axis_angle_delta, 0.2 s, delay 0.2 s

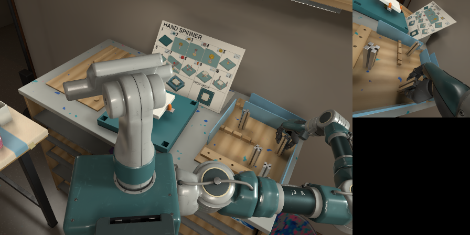R 393 -573 924, 1 1 -100, 91 41 1, 20, tips 15 29 125, 24 63 126, 6 64 125, -10 40 65, -22 39 59. Base. Camera -275 -7 1708, 72 -14 -68, -11 -99 9

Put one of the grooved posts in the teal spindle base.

position: 0.1 0.0 1.1; gripper: 0.4; thumb: 0.2 1.8 -0.5; index: -0.1 -0.9 -0.3; middle: 0.0 -0.8 -0.3; ring: 0.0 0.0 -0.4; little: 0.1 0.1 -0.4
base: 0.0 0.0 0.0
